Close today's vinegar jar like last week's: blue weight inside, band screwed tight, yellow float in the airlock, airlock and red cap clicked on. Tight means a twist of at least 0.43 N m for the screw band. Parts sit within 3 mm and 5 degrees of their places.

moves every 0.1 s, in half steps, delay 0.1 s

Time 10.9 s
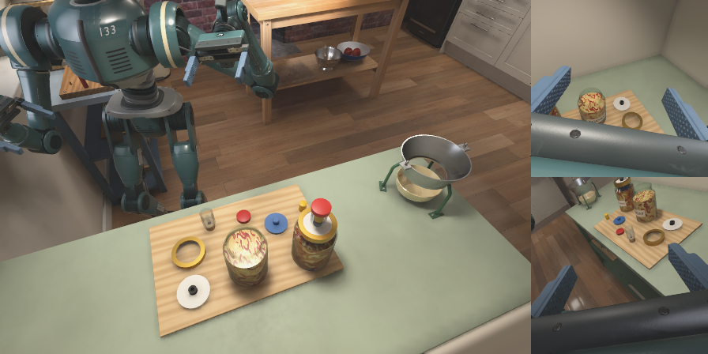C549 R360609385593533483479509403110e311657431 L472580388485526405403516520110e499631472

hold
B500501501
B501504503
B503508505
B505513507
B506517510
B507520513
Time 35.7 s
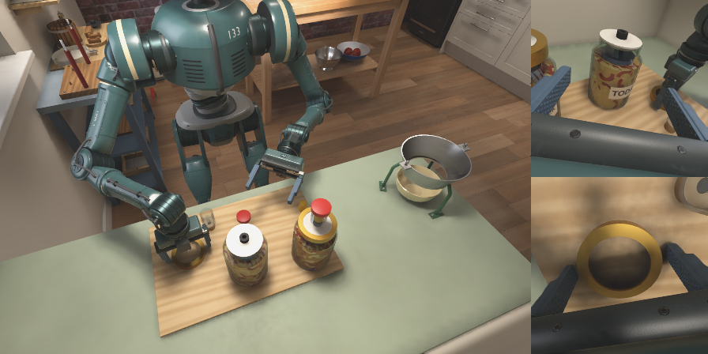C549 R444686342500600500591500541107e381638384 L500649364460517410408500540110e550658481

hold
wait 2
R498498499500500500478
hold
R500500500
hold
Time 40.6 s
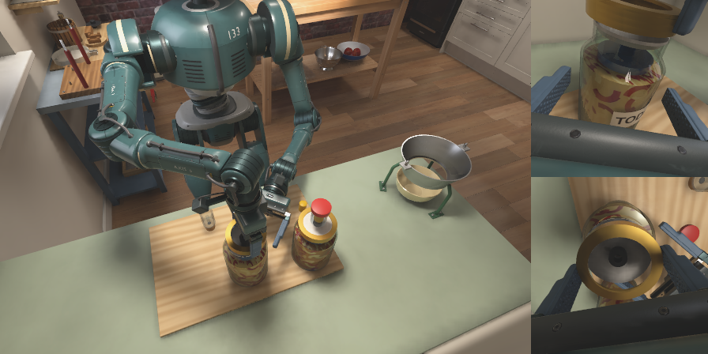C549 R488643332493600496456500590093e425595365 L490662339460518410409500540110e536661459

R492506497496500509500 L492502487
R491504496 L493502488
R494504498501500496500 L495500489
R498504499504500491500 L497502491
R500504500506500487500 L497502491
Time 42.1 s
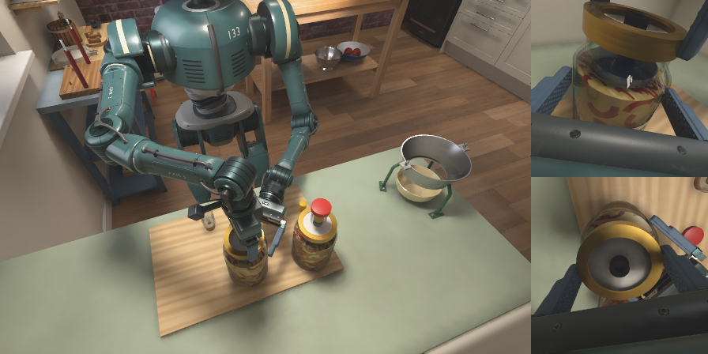C549 R487646331500600499456501590093e419599364 L487662334460517410408500540107e534661455

L500502500500500500490
L500500500500500500490
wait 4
R500504500502546501500
R500504500502592501500
R500504500502608501500e501506503
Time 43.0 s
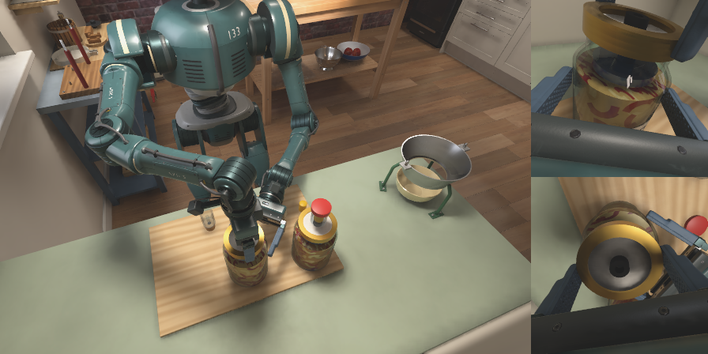C549 R487646331500600499488501599093e419600364 L487662334460517410408500540107e534661455

R502504501500610500500
R502504501500610500500
R502504501500610500500e502506501
R502504501499610502500
R502502501499610502500
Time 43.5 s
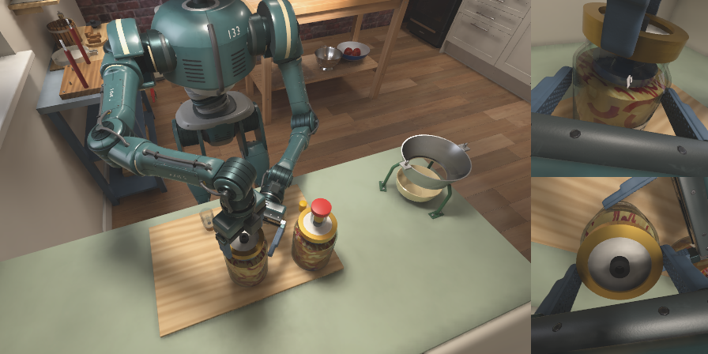C549 R487646331500600500580500560093e420601365 L487662334460517410408500540107e534660455

R500502500499608502500
R501502498499608502500e504502501
R501502498499608502500
R501502498499608504500
R501502498499608504500
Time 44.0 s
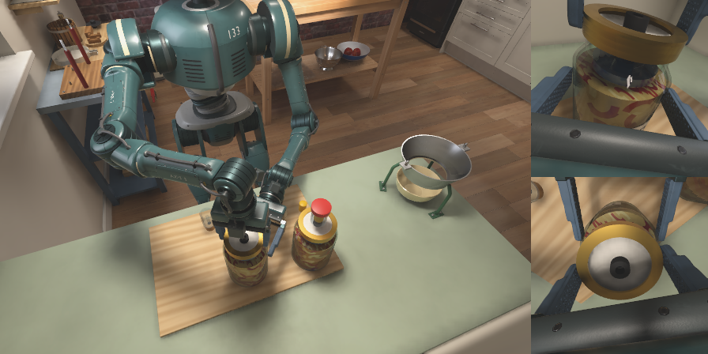C549 R487647331501600500592499462093e420603365 L487662334460517410408500540107e534660455

R501502498499608504500
R501502498501608503500e506500502
R500502500501602503511
R500502500501562503500
R500500500502522501500
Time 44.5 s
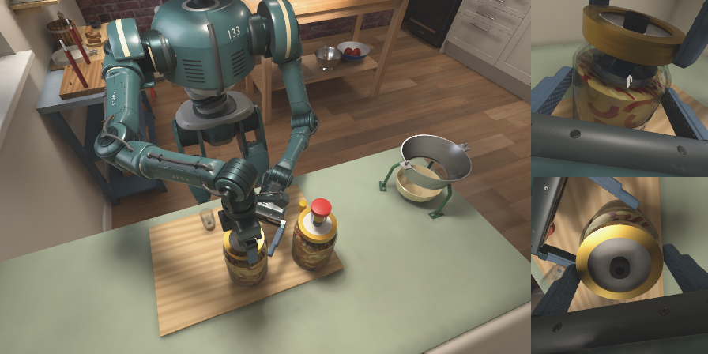C549 R487647331500600499529500404104e421605366 L487662334460517410408500540107e534661455

hold
R500500500500492500500
R500500500500452500500
R500500500500412500500
R499500502501396498500
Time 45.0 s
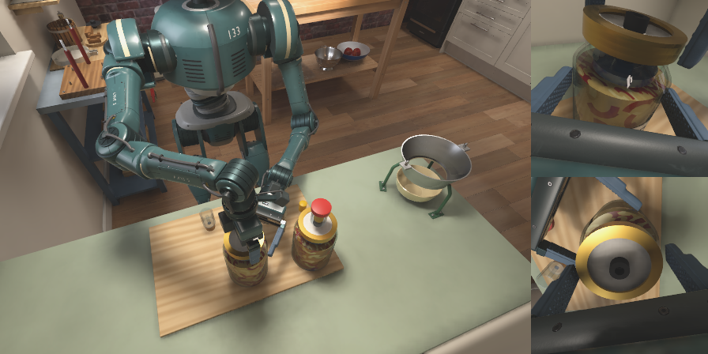C549 R487647331500600500558500419104e421604366 L487662334460517410408500540107e534661455

R499500502503392499500
R497500501502392501500e497488498
R500500500501392498500
R498500499501392498500
R497500501501392498500
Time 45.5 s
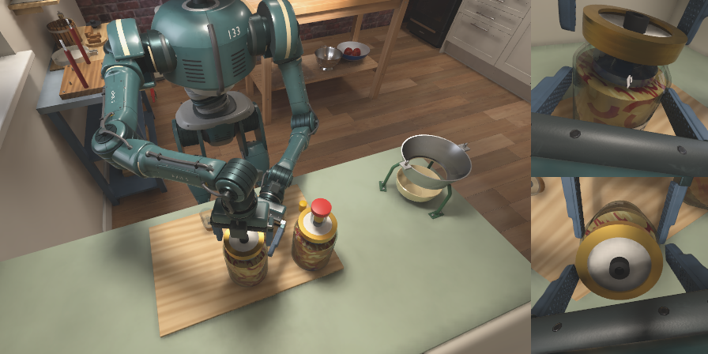C549 R487647331500600500600500509104e420602365 L487662334460517410408500540107e534661455

R498500499501392498500e498488496
R498500499500392500500
R500498500500392500500
R500500500503392499500
R501500498503392499500
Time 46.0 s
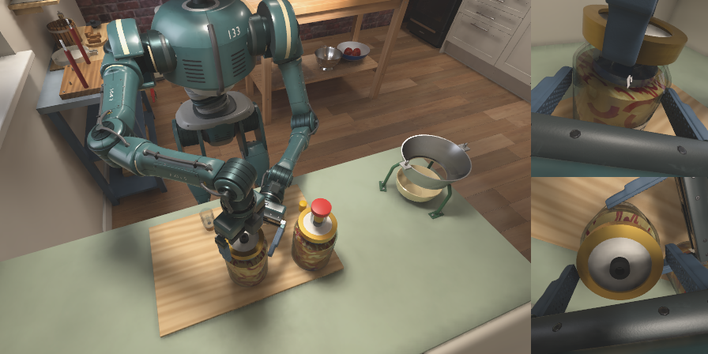C549 R487647331500600500543500590104e419600365 L487662334460517410408500540107e534661455

R501500498501392498500e498490499
R500500500501392498500
R498500499500392500500
R501500498500392500500
R501500498501392498500
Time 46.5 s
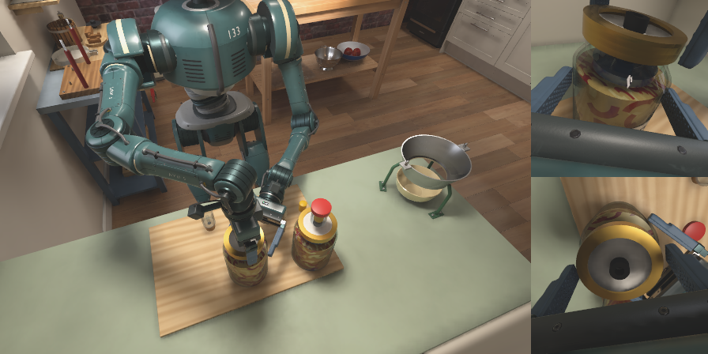C549 R487647331500600500444500583104e420599364 L487662334460517410408500540107e534661455

R500500500501392498500e499488497
R500500500501394498500
R501500498501392498500
R501502498501392498500
R502500501500392500500
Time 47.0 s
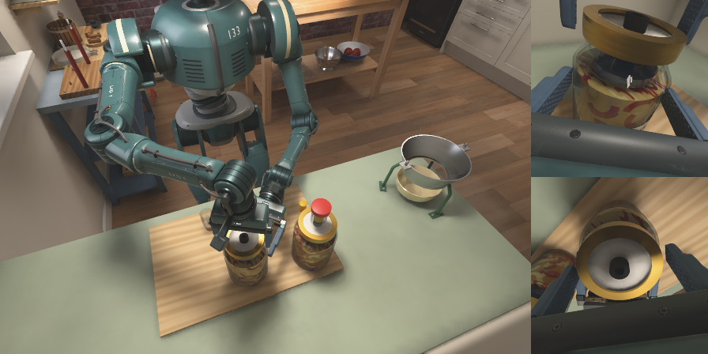C549 R487647331500600500400500494104e420597364 L487662334460517410408500540107e534660455

R502500501500400500500
R500500500500438500500
hold
R500500500
R500500500500500500481
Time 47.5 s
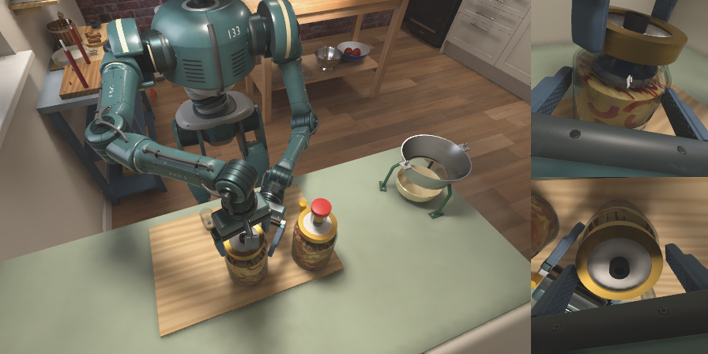C549 R487647331500600500414500448104e420597364 L487662334460517410408500540107e534660455

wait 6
R500500500500500500504
R498498499
hold
hold
hold
hold
R498500499500546500500e498494499
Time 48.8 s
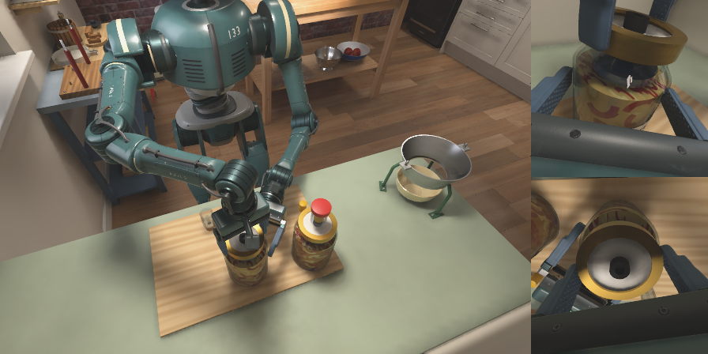C549 R487647331500600500415500448092e420597364 L487662334460517410408500540107e534660455

R498500499500592500500
R498500499499608502500
R498500499499608502500
R498500499499608502500
R498500499499608502500e500502500
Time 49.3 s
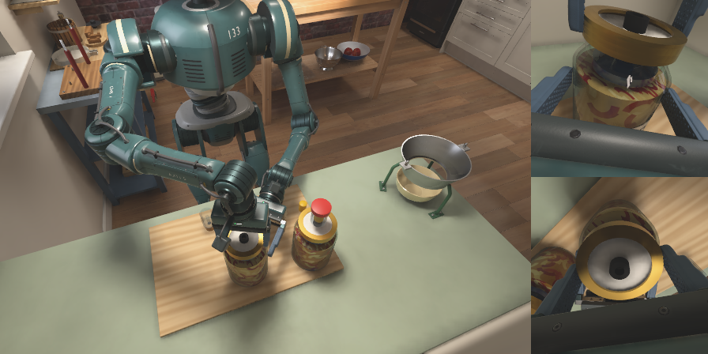C549 R487647331500600500405500531092e419599364 L487662334460517410408500540107e534661455

R498500499498610503500
R498500499498610503500
R498500499498608503500e503498499
R498500499499608502500
R498500499499608502500
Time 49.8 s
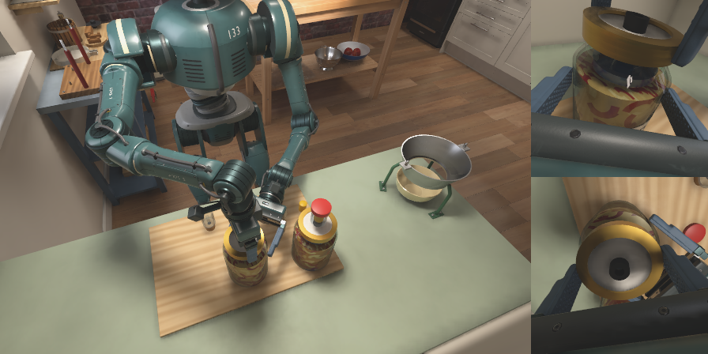C549 R487647331501600500479500598093e419599364 L487662334460517410408500540107e534661455

R500500500499608502500
R500500500499608502500
R500500500501608503500e503502502
R500500500499608504500
R500500500498608503500
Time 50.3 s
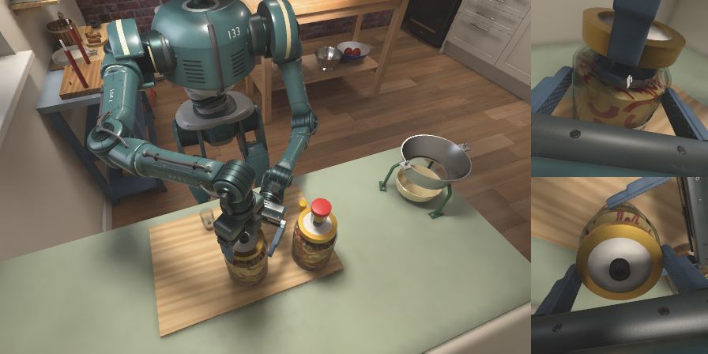C549 R487648331501600500573499568093e419601365 L487662334460517410408500540107e534661455

R500500500498608503500
R501498498498608503500e506502502
R501498498498608503500
R501498498499608504500
R499498497499608504500
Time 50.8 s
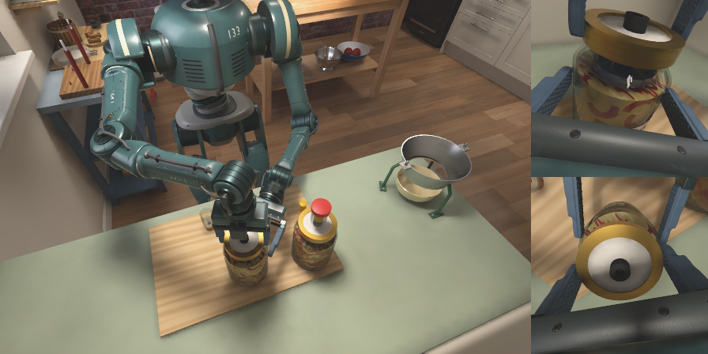C549 R487648331501600500596499472092e420604365 L487662334460517410408500540107e534660455

R498498499499608504500e510500499
R498500499499608504500
R498498499499602504500
R498498499501562506500
R501498498502524504500
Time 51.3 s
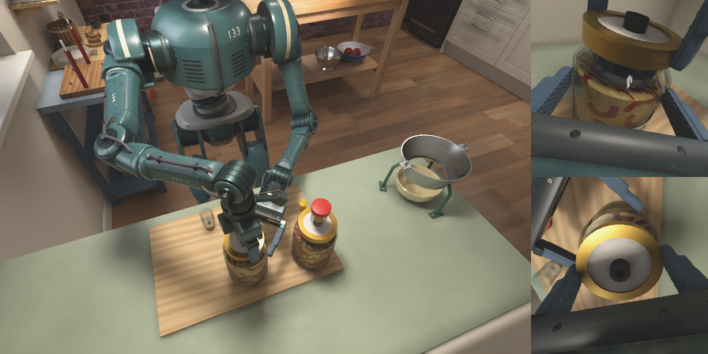C549 R487648331500600499534499406093e421606366 L487662334459517410409500541107e536660454

R499498497502512501500
hold
R500498500501508498515 L498502499500494500510
hold
R500500500
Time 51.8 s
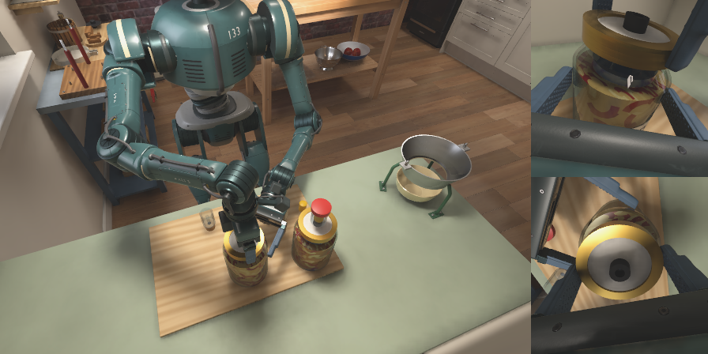C549 R487648331500600500529500404102e421606366 L487663334459517411409500542110e535660454

L500498500
R502498501 L502498504
R500480500 L510496521500500500500
R500462500498502499500 L520494539500500500494
R501452498498506489500 L530490560503500499500
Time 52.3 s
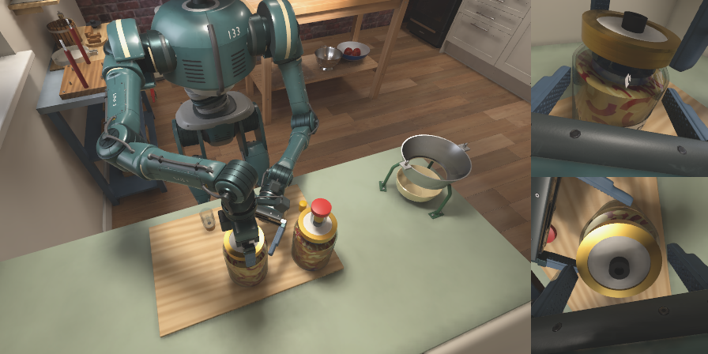C549 R487645331500600500527500404108e421604365 L489662337460517410409500541110e536661459

R501450496497510476500e458490491 L538486576507500497480
R491452492497514472500 L547488581512500493500
R485454490498514470500 L555492580516500494479
R480460487498514467500 L563494575517502492500e573470560
R474464485499514468500 L567494573517502492480e579458558
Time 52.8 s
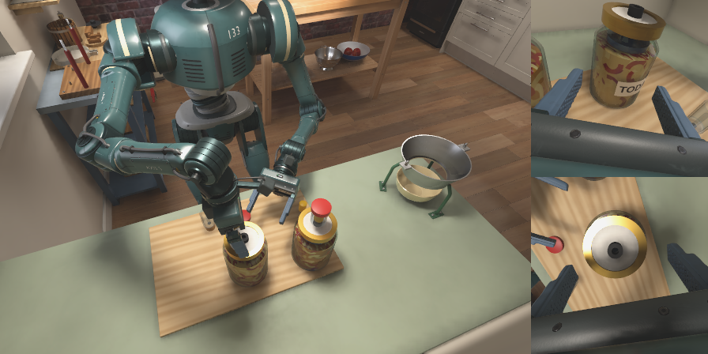C549 R485631329524597496516492402108e407604364 L502659358461528412408500540075e549658478

R469468482501514469500 L571496571517500492500e578448559
R467468481499514468500 L573498570517500492480e576438560
R466470482499514468500 L577502568517500492500
R465474484502512468500 L573512563517500492500
R464474481504512469500 L562534544519500493500
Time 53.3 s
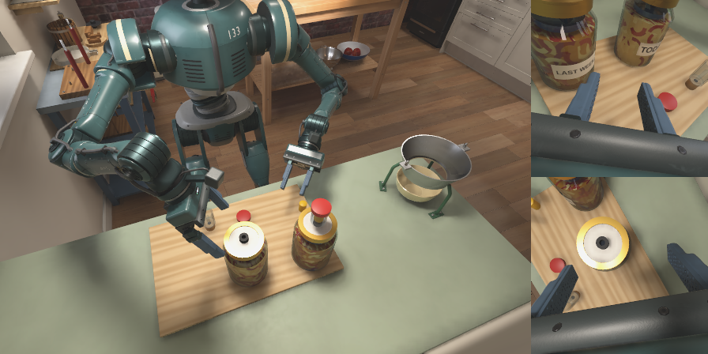C549 R476622324551585491499490401108e389610367 L522659378464545418408500540045e569641495

R463474480504512469500 L547552524519500493500
R463474480505510467500 L524554504517500492500
R463474480505510467500 L504544491516500491500
R464476481505510467500 L497526491511500495500
R469480485505508470500 L499508494
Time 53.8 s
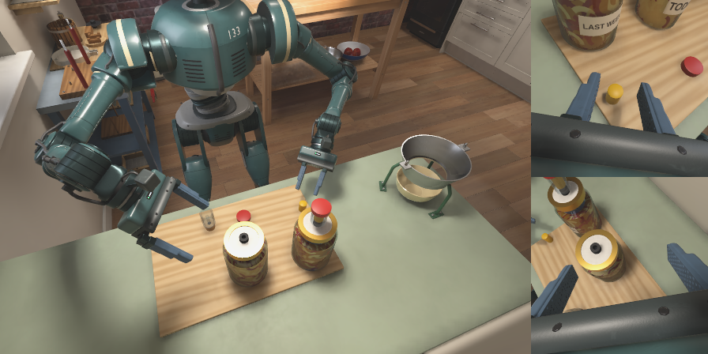C549 R465615319574566487486496401108e376616373 L529671382468559426409500540045e571639493

R484488492502506482500
L500500500
R500500500
hold
L500502500500500500496
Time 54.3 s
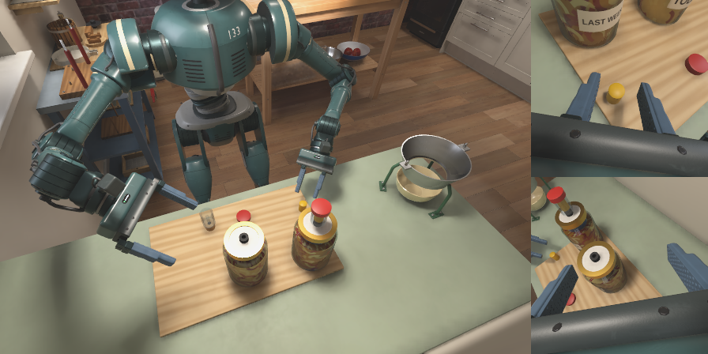C549 R462613317581558486483500401108e374618374 L529671381468560427409500540045e571639493

L497510498
L493522493500500500495
L492528490
L494528491
L496524492
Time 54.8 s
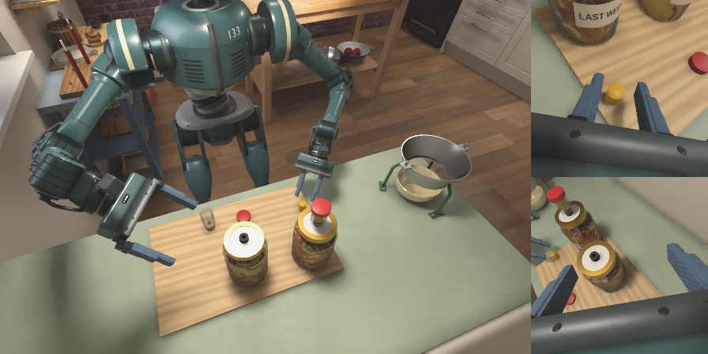C549 R462613317580558486483500401108e374618374 L528676380468560427409500540038e568643492

L497518493
L498510496
hold
hold
L502500501500500500482
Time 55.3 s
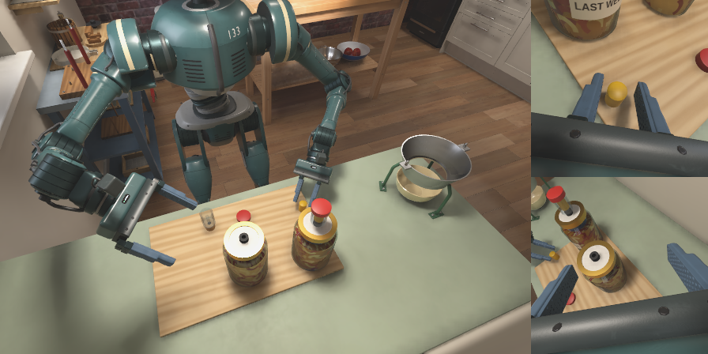C549 R462613317580558486483500401108e374618374 L527679379468560427409500540038e567644491

hold
L500500500
hold
hold
hold
L497476501500504500500
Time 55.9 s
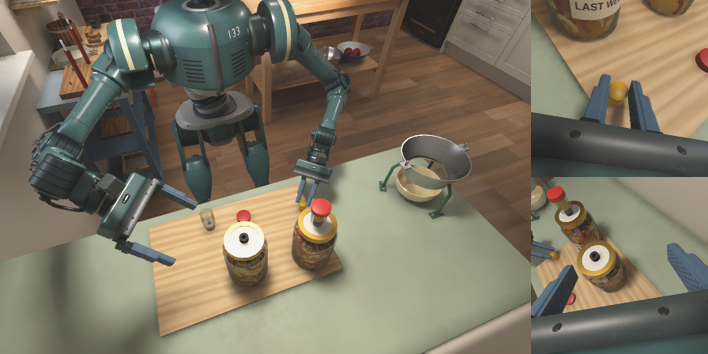C549 R462613317580558486483500401108e374618374 L527679379468560427409500540023e567644491

L491452499500508500500
L466438497501514498500
L435436493503522499500
L412448487503524499500
L399464486501524498500
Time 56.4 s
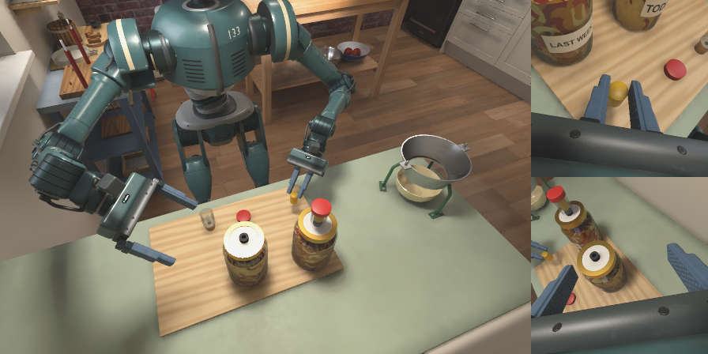C549 R462613317580558486483500401108e374618374 L514665377457561434416500554023e569644481

L392474486500526500500
L390478485500526500500
L392484486500524500500
L392484486500524500500
L395486485499524502500
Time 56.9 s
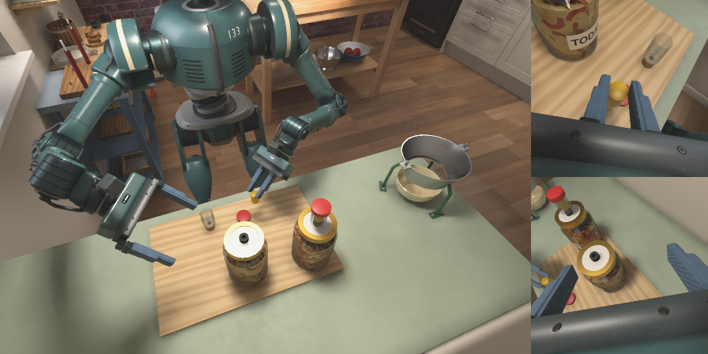C549 R462613317580558486483500401108e374618374 L484659373443562446431500573023e557651460

L402488488499524502500
L423490492499524502500
L446492495498524503500
L472496498
L494498498499504502500
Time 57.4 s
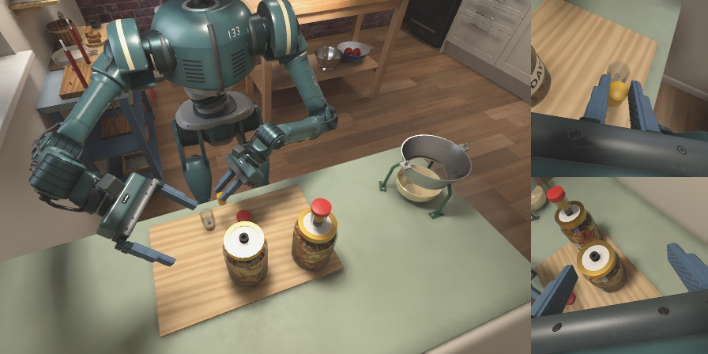C549 R462613317580558486483500401108e374618374 L465656370432560457447500585023e548651447

L500500500
hold
hold
L490502493
L478502486
L469502482
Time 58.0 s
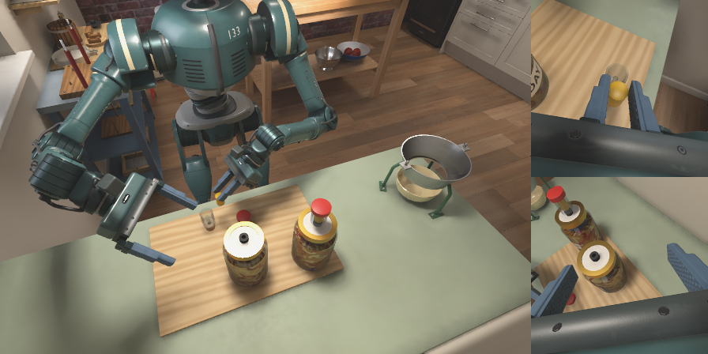C549 R462613317580558486483500401108e374618374 L464657369432559458447500585023e546651445

L467504481
L469504482
L474506485
L482508491
L490508493
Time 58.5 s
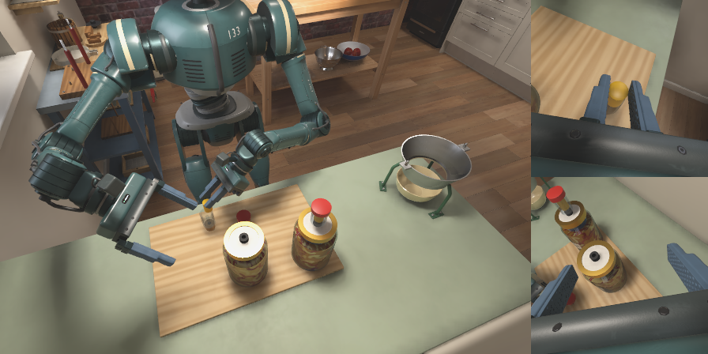C549 R462613317580558486483500401108e374618374 L455658365432560458447500585023e540651440

L498510496
L500512500
L500518500
L500522500
L500524500
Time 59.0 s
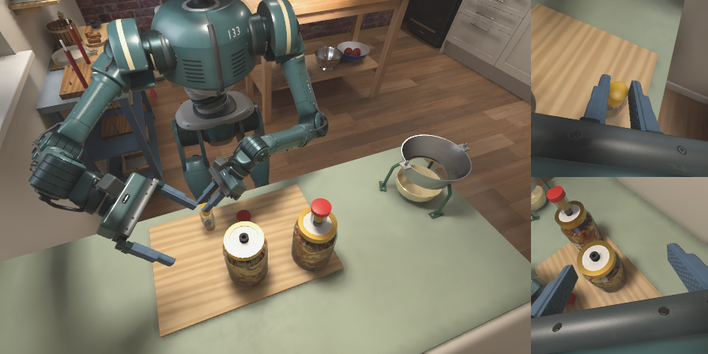C549 R462613317580558486483500401108e374618374 L455662364432560458447500585023e539652442

L500520500
L500514500
L500512500
hold
hold
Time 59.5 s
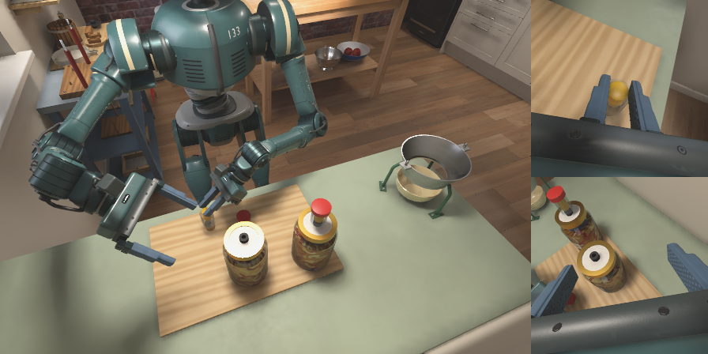C549 R462613317580558486483500401108e374618374 L455666364432560458447500585023e539653443

hold
hold
L500500500501500498540
L500500500501500498540
L498500499500500500537
hold
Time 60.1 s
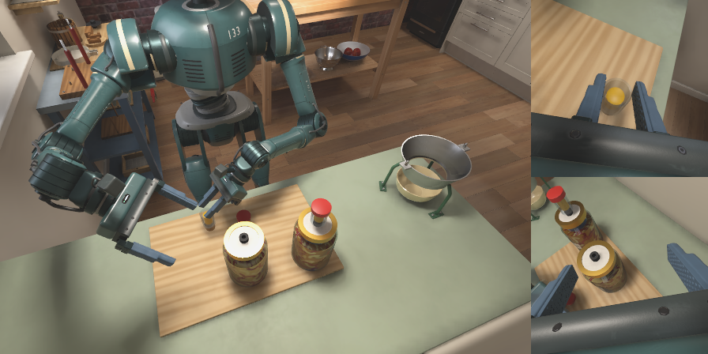C549 R462613317580558486483500401108e374618374 L455666364432560458447500585042e539653442

hold
hold
hold
hold
hold
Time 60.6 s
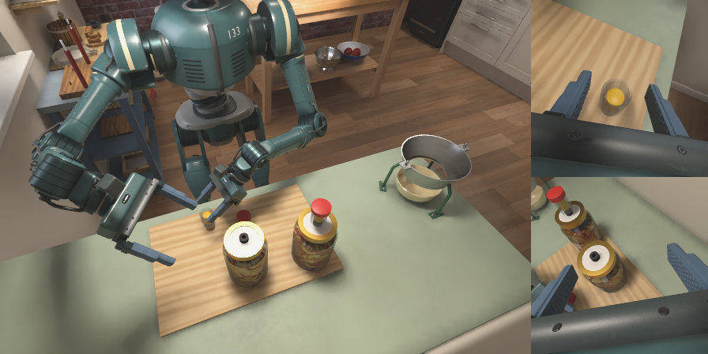C549 R462613317580558486483500401108e374618374 L454666364432560458447500585065e539653442

hold
hold
L498514499500500500493
L496530499500500500487
L494538498
L494540498
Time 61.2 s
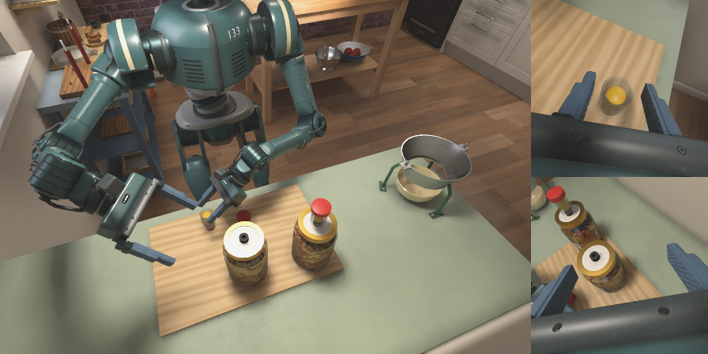C549 R462613317580558486483500401108e374618374 L454671364432560458447500585052e538654444

L496534499
L497524498
L498512499502500501500
hold
hold
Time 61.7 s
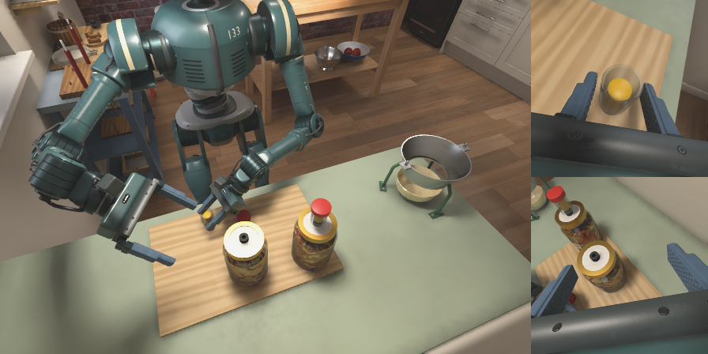C549 R462613317580558486483500401108e374618374 L453677363432560458448499585052e537655445

hold
L501500498500500500466
hold
hold
hold
hold
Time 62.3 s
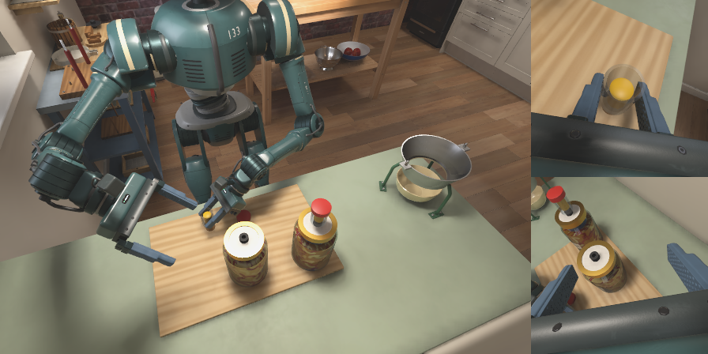C549 R462613317580558486483500401108e374618374 L453677363432560458448500585037e537655445

hold
hold
hold
L499486502
L499474502
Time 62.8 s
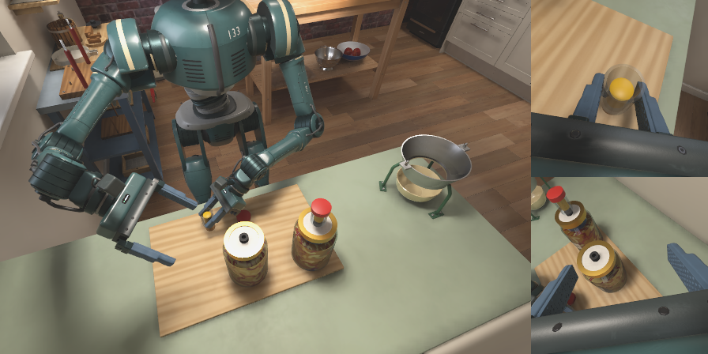C549 R462613317580558486483500401108e374618374 L453676363432560458447500585037e537655444

L499468502500500500500
L500468500
L504462498500494500500
L509452494500488500500
L523440487501486498500
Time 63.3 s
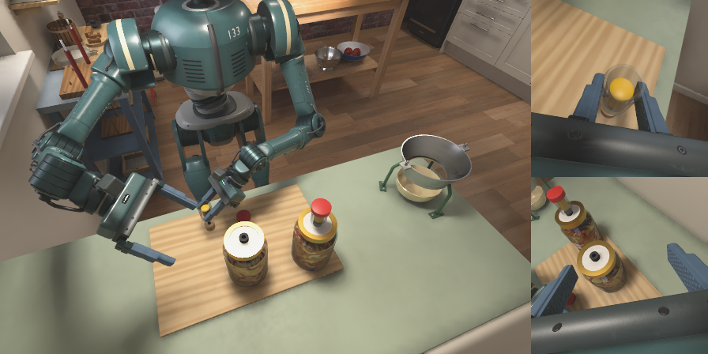C549 R462613317580558486483500401108e374618374 L454666363434560455444500583037e538654442

L539428480501486498500
L553426478500486500500
L561428473500486500500
L566432469500484500500
L569436469500484500500
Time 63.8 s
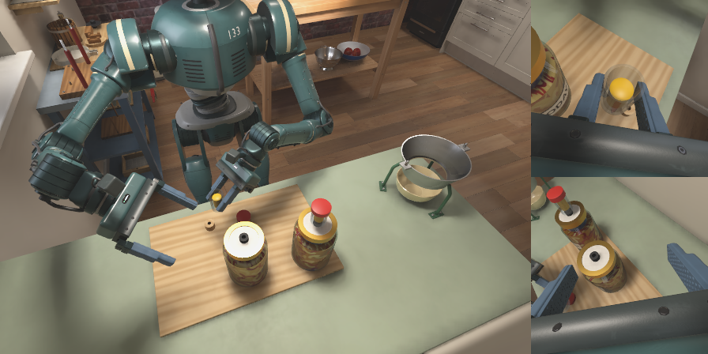C549 R462613317580558486483500401108e374618374 L469646356441561446432500574037e544647437

L573440467498486499500
L575446466498486499500
L574456468500484500500
L571466468500484500500
L558482474500486500500
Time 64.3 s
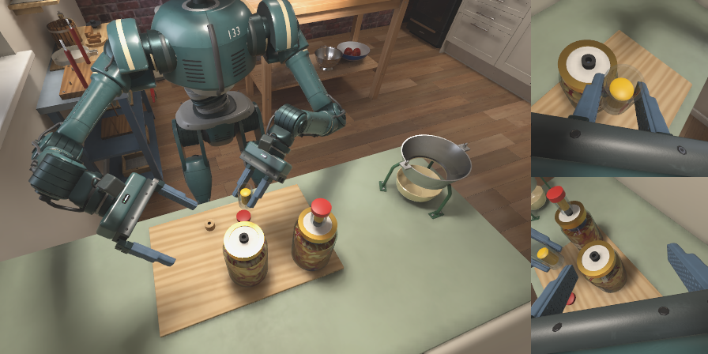C549 R462613317580558486483500401108e374618374 L489632347450560438422500563037e552639434

L541494482499486502500
L521498490
L507500497
hold
hold
L491502489e485502490
